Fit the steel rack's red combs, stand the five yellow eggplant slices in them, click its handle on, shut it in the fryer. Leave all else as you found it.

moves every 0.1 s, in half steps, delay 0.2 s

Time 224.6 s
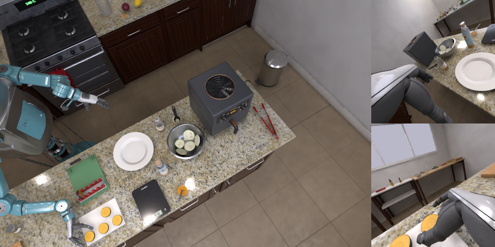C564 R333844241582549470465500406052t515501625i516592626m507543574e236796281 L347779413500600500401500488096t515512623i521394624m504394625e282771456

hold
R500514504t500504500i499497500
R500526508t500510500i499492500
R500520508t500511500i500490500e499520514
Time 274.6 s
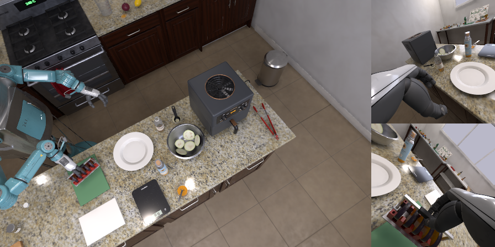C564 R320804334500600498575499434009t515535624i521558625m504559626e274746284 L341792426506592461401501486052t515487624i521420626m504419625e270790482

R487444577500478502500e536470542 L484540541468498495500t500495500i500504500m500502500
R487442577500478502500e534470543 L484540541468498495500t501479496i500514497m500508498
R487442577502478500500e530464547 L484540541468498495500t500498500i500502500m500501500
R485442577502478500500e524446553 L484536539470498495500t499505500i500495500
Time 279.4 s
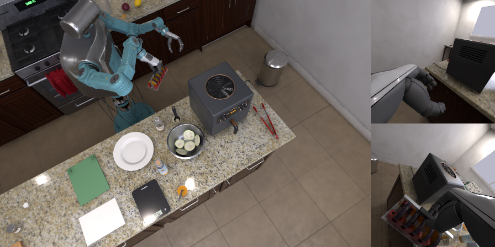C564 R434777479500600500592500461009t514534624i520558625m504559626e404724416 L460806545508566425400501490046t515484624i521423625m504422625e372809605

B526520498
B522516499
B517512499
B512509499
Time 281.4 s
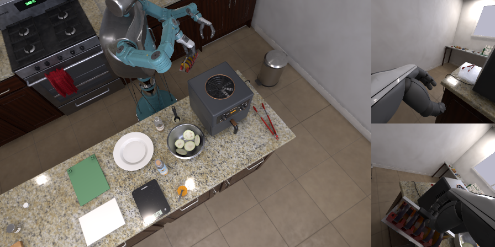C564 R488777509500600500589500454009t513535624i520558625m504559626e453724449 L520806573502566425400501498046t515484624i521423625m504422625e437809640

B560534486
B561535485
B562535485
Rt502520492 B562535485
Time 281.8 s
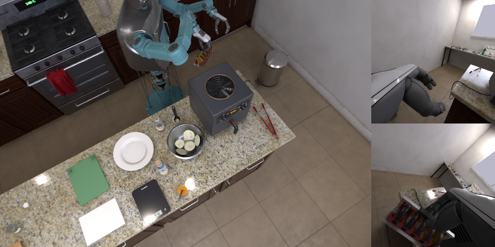C564 R513777519500600500586500450009t513535624i520558625m504559626e476724461 L548806581498566425400501503046t515484624i521423625m504422625e468809652

B562535485
B561534485
B559534486
B557533487
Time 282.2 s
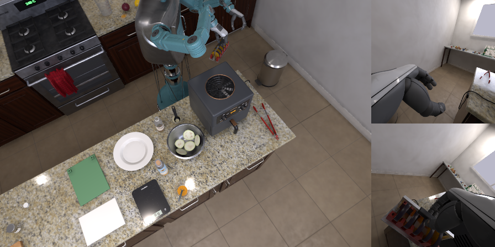C564 R540777528500600500584500446009t514535624i520558625m504559626e500724472 L577806589495566425400501508046t515484624i521423625m504422625e501809663

B555531487
B552529487
B549528488
B546526489
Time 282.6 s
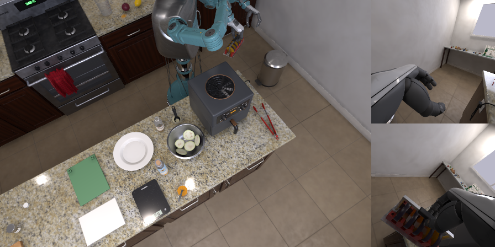C564 R564777535500600500582500442009t514535624i520558625m504559626e521724480 L604806594492566425401501512046t515484624i521423625m504422625e531809672

B542524490
B537521491
B532519492
B527516494
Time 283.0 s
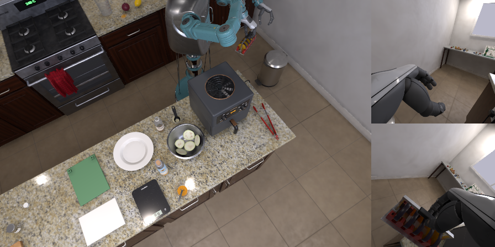C564 R583777540499600500580500440009t514535624i520558625m504559626e538724487 L624806598489566425401500515046t515484624i521423625m504422625e554809677

B522513495
B517510496
B511506497
B506503498
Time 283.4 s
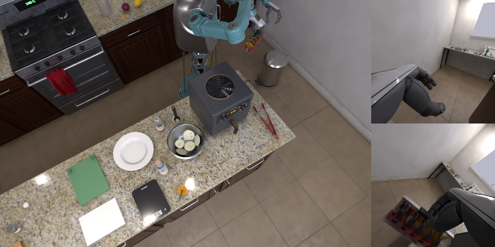C564 R593777543499600500579500438009t514535624i520558625m504559626e548724490 L636806600488566426401500516046t515484624i521423625m504422625e566809680

B504503496
B511507485
B522514470
B534521455
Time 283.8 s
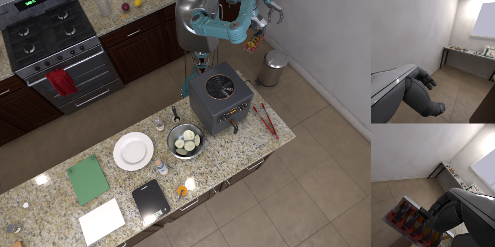C564 R594776542500600500577500437009t514535624i520558625m504559626e549724490 L638805598487566426402501519046t515484624i521423625m504422625e572809680

B543527444
B548530436
B550530432
B550529433
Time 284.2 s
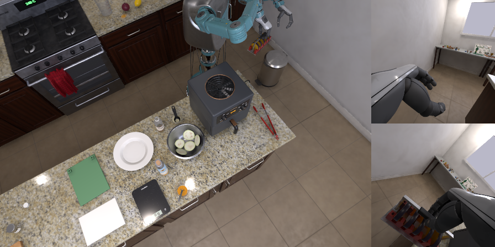C564 R604777534500600500566500425009t514535624i520558625m504559626e550724490 L656806582474566429406501534046t515484624i521423625m504422625e603809674

B547528438
B540524446
B530519458
B519512473
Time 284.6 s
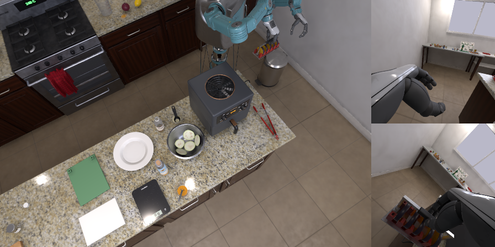C564 R613777523499600500550500413009t514535624i520558625m504559626e550724490 L673806560461566435415500552046t515484624i521423625m504422625e638809660

B508505488
hold
B500500500
B502501498
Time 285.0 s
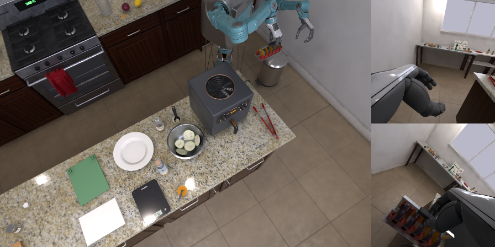C564 R614777519500600500546500411009t514535624i520558625m504559626e550724490 L676806553458566438417500556046t515484624i521423625m504422625e647809655

B503502496
B504503495
B505504494
B505504493
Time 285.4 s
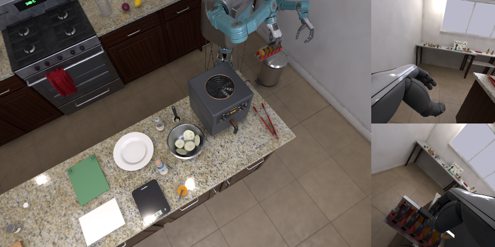C564 R614777519500600500545500411009t514535624i520558625m504559626e550724490 L677806552457566438418501557046t515484624i521423625m504422625e649809655

B506504492
B507504491
B507505490
B507505490
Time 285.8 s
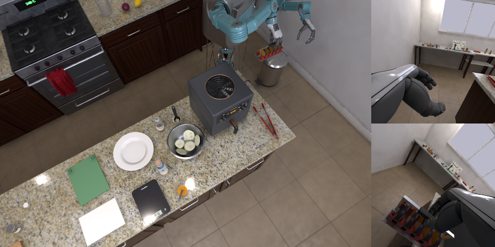C564 R615777517500600500543500410009t514535624i520558625m504559626e551724490 L678806549456566439419501559046t515484624i521423625m504422625e653809652

B508505489
B508505489
B508506488
B509506488
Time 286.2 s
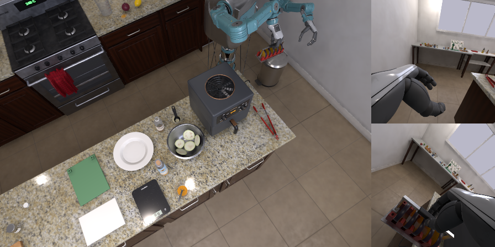C564 R616777515500600500540500408009t514535624i520558625m504559626e551724490 L680806545454566440421501562046t515484624i521423625m504422625e658809649

B509506488
B509506488
B508506488
B508505488
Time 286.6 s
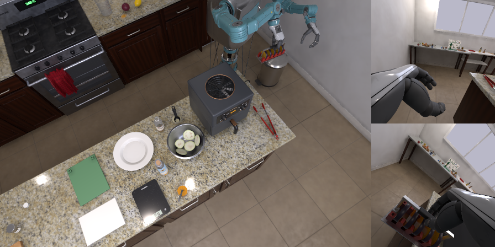C564 R617777512500600500536500407009t514535624i520558625m504559626e551724490 L682806540452566442424501565046t515484624i521423625m504422625e664809644

B508505489
B508505489
B508505490
B507505491
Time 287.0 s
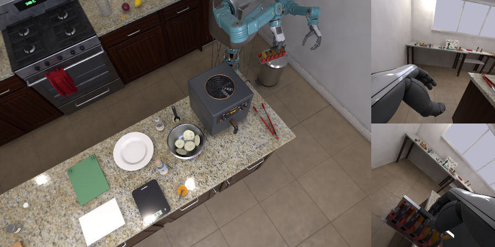C564 R618777510500600500533500405009t514535624i520558625m504559626e551724490 L684806535450566444426501567046t515484624i521423625m504422625e670809640

B506505491
B506504492
B505503493
B504503494
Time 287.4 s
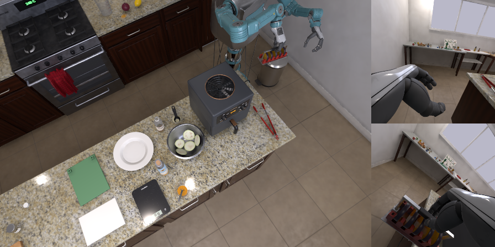C564 R618777508500600500530500405009t514535624i520558625m504559626e551724490 L685806531448566445428501569046t515484624i521423625m504422625e674809637

Rt503520493 B504503494
B503502496
B502501497
hold
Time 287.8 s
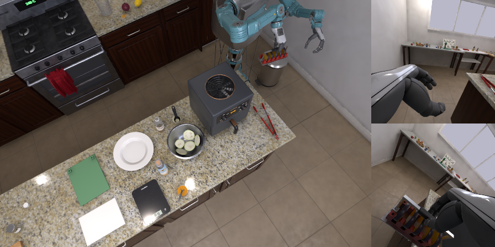C564 R619777507500600500528500404009t515535624i520558625m504559626e551724490 L686806529447566446429501570046t515484624i521423625m504422625e677809635

hold
hold
B501501499
hold
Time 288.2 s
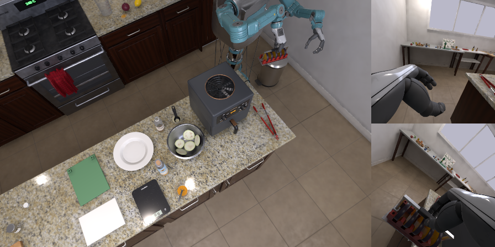C564 R619777507500600500528500404009t515535624i520558625m504559625e551724490 L686806529447566446429501571046t515484624i521423625m504422625e677809635

B501501498
B502501498
B502501498
B502501498
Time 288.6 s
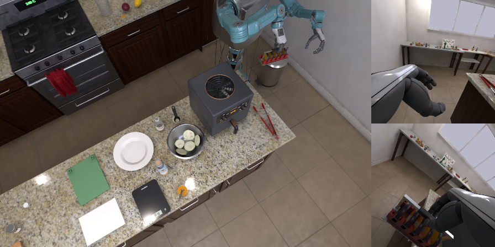C564 R619777507500600500528500404009t515535624i520558625m504559625e551724490 L686806528447566447430501571046t515484624i521423625m504422625e678809634

B502501497
B502502496
B503502496
B503502496
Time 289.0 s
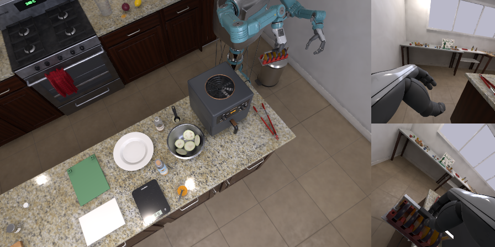C564 R619777506500600500527500404009t515535624i520558625m504559625e551724490 L687806527446566447430501572046t515484624i521423625m504422625e679809633

B503502496
B503502495
Rt501520492 B504502495
B504503495
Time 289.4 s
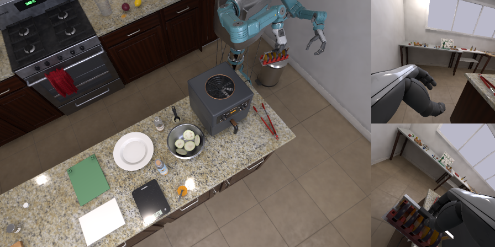C564 R619777505500600500526500403009t515535624i520558625m504559625e551724490 L687806525446566448431501573046t515484624i521423625m504422625e681809631

B504503495
B504503494
B504503494
B504503494
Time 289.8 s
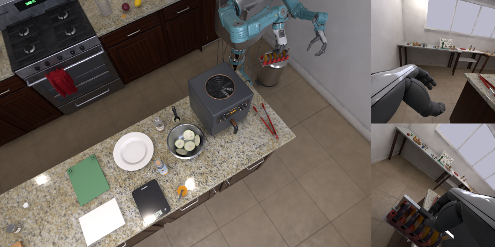C564 R620777504500600500524500403009t514535624i520558625m504559625e551724490 L688806523445566449432501574046t515484624i521423625m504422625e683809629

B504502494
B504502494
B504503494
B505504494
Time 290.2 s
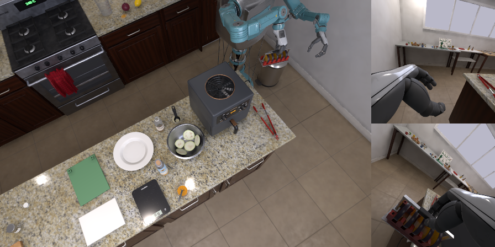C564 R620777502500600500522500402009t514535624i520558625m504559625e551724490 L689806520444566450434501575046t515484624i521423625m504422625e686809626

B505503494
B504503494
B504503494
B504503494
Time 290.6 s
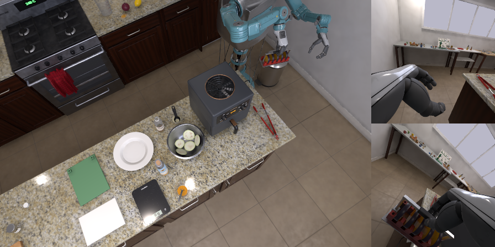C564 R620777501500600500520500402009t514535624i520558625m504559625e552724490 L689806517443566451435501576046t515484624i521423625m504422625e689809624

B504503494
B504503495
B504502495
B504502495
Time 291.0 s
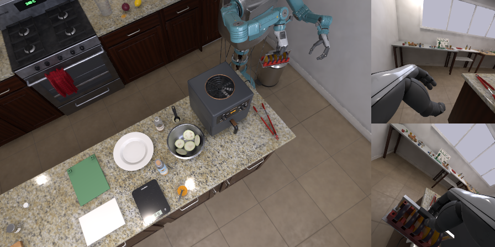C564 R621777500500600500518500402009t514535624i520558625m504559625e552724490 L690806515442566452437501577046t515484624i521423625m504422625e691809621

B504503494
B504503495
B503502495
B503502496
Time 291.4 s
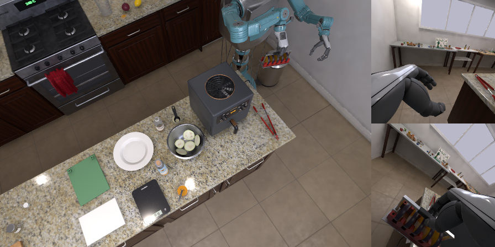C564 R621777499500600500517500401009t514535624i520558625m504559625e552724490 L690806513441566453438501578046t515484624i521423625m504422625e693809619

B503502496
B503502496
B502501497
B502501497
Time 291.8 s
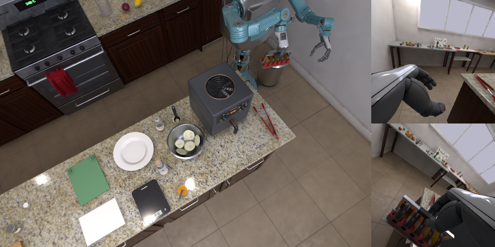C564 R621777498500600500516500401009t514535624i520558625m504559625e552724490 L691806511441566454439501579046t515484624i521423625m504422625e695809617

B502501497
B502501498
B501501499
B501501499
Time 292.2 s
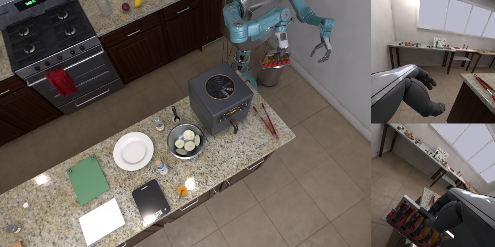C564 R621777497500600500515500401009t514535624i520558625m504559625e552724490 L691806510440566454440501580046t515484624i521423625m504422625e696809616

B501501499
hold
B501501498
B506504491
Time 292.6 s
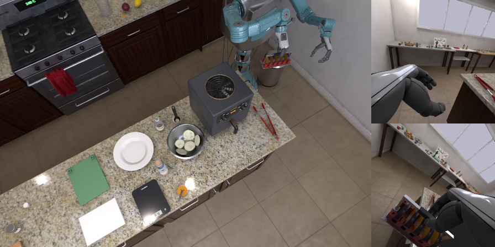C564 R621777497500600500515500401009t514535624i520558625m504559625e552724490 L691806509440566454440501580046t515484624i521423625m504422625e696809615

B515509480
B525516467
B534522454
B542526444
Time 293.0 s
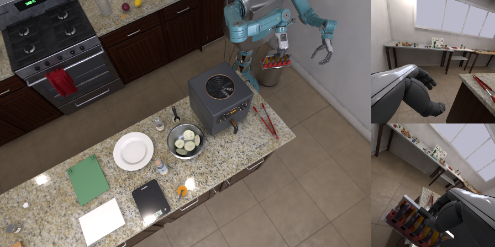C564 R621777493500600500509500400009t514535624i520558625m504559625e552724490 L691806501438566458444501583046t515484624i521423625m504422625e704809607

B548529436
B552531430
B554532428
B554532428
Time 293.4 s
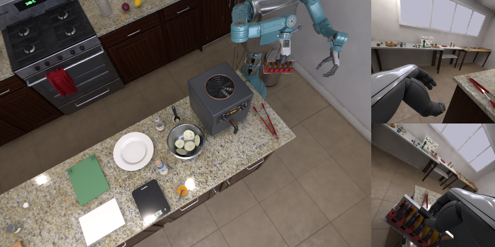C564 R622777479500600500489500401009t514535624i520558625m504559625e553724490 L692806474431566471462501592046t515484624i521423625m504422625e724809575

B552530430
B549528435
B543526442
B535522452
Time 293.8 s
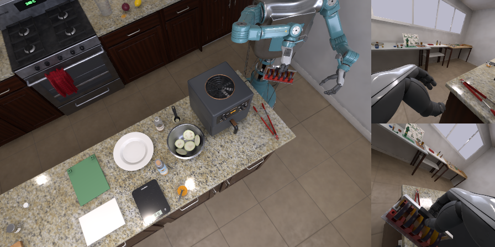C564 R619777464500600500468500405009t514535624i520558625m504559625e553724489 L686806443426566486482500598046t515484624i521423625m504422625e739809535

B527517463
B518511476
B508505489
B502502497
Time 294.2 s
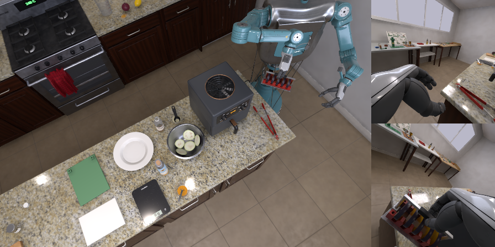C564 R615777455500600501457500410009t514535624i520558625m504559625e554724489 L680806427425566496494500600046t515484624i521423625m504422625e743809512

B504505496
B510511492
B516517488
B521522484
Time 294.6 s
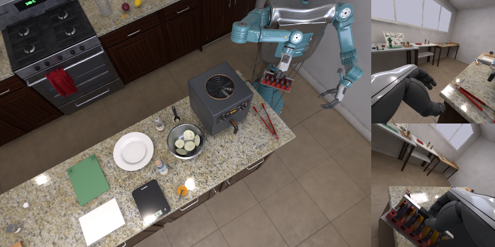C564 R615776455500600500456500410009t514535624i520558625m504559625e555724488 L680805425425566496496501600046t515484624i521423625m504422625e745809508

B525526480
B529530477
B533534475
B536537472
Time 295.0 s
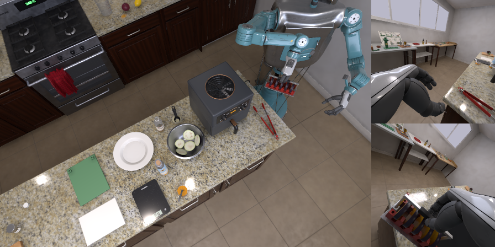C564 R621777446500600500450500413009t514535624i520558625m504559625e562724483 L683806413425566501502501600046t515484624i521423625m504422625e753809492

B539540470
B542543467
B545545465
B547547464
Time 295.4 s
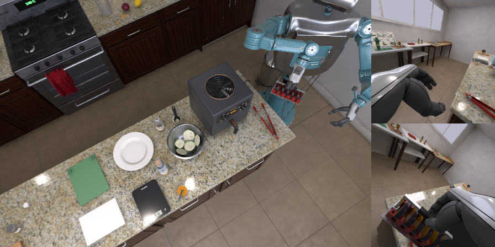C564 R628777432500600500443500418009t514535624i520558625m504559625e573724474 L687806393425566508511501599046t515484624i521423625m504422625e764809466

B548549463
B549550462
B550550462
B550550462
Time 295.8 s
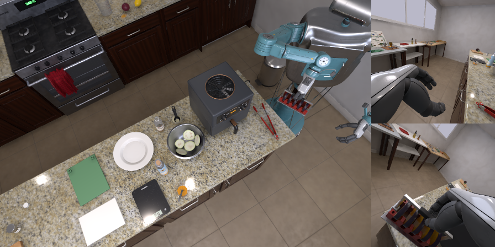C564 R636777414500600500433500425009t514535624i520558625m504559625e586724462 L690806368426566517523501597046t515484624i521423625m504422625e775809432

B549549462
B548548463
B547547464
B545545465
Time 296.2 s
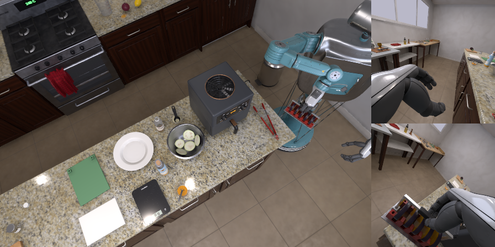C564 R641777394500600500425500434009t514535624i520558625m504559625e597724449 L689806343429566525534501594046t515484624i521423625m504422625e781809396

B542543467
B539540469
B536537472
B533533475
